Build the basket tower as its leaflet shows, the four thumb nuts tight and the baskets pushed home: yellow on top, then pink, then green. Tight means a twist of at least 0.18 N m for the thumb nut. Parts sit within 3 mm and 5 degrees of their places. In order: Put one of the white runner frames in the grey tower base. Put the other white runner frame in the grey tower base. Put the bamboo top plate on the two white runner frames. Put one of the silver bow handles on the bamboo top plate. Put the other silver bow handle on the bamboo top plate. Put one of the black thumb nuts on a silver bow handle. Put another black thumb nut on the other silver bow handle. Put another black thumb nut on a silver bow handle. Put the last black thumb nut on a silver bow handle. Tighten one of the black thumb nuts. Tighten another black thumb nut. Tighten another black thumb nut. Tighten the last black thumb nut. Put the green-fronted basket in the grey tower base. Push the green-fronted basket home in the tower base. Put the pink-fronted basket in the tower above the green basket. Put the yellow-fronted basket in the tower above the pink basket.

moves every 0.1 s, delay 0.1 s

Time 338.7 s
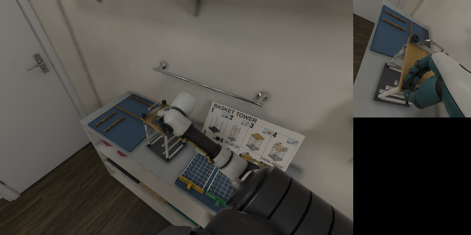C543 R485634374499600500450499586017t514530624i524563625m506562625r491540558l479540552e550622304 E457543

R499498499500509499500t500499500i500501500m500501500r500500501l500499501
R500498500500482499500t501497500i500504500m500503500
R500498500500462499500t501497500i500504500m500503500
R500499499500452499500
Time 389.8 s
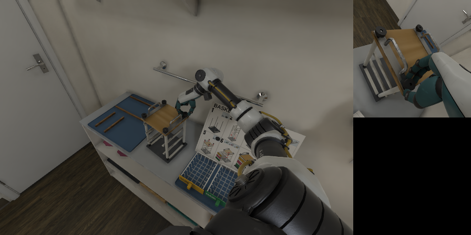C543 R509634400500600500401500514019t515531624i524566625m506564625r490540563l479539557e563593326 E457543

R500498498500536500500t501511497i499497500m500496499r500500497l500500498
R499498498500539500500t502512497i499496499r500500497l500500498
R498498498501539500500t502511497m500495498l500500498
R498498498501540500500t503512497i500494499m500493498r500501497l500501498
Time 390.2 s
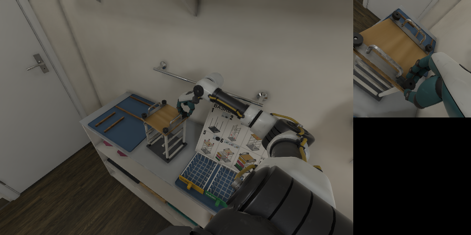C543 R509634400500600499419501559018t514532624i523565625m506564625r490540559l479539554e573590321 E457543

R498498499501544500500l500501498
R498498499500549500500
R498498499501552500500r499501499l500501499
R499498500501556500500
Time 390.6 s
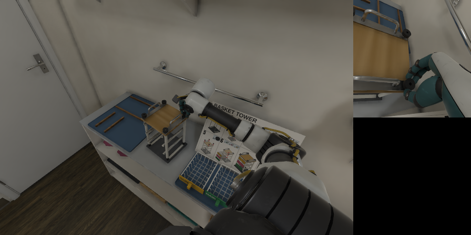C543 R509634400500600500470500595017t515531624i524565625m507563625r491541557l479540552e570599317 E457543

R498498500500543499500
R498498499500522499500t502513496m499495498r500502499l500501499
hold
hold
